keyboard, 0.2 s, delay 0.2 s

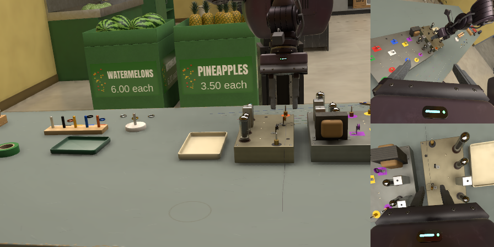R 211 332 1102, -8 94 -33, -97 0 25, 40. L 530 156 1187, -79 58 -18, -48 -41 78, 110. Camera 422, -3 31 95, 100 9 0

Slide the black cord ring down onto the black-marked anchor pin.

R> a3 f2 s6 i3 e6 l2 x40
